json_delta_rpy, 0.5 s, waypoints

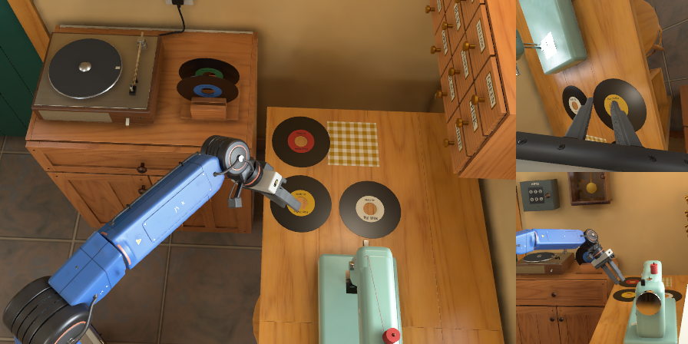R 1055 -114 862, 36 -46 -81, -22 80 -55, 36. Camera 631 -438 2131, 30 32 -90, 73 -68 1

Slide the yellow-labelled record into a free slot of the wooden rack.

{"arm": {"position": {"x": 55.9, "y": -2.3, "z": -14.5}, "rotation": {"roll": -16.2, "pitch": 4.6, "yaw": 19.4}}}
